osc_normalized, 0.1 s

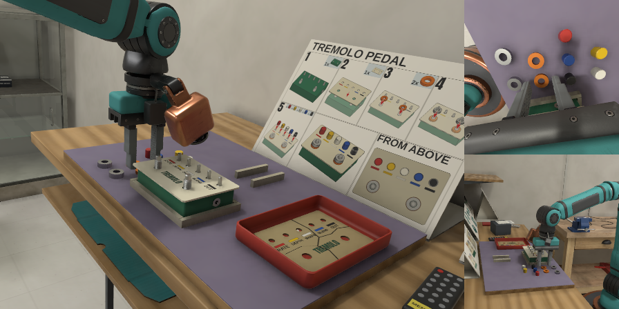R 590 261 44, 0 0 -100, 99 15 0, 36. Camera 354 -377 312, 52 78 -34, 85 -52 11

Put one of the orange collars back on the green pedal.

[0.000, 0.000, -0.019, 0.000, 0.000, 0.000, 0.34]
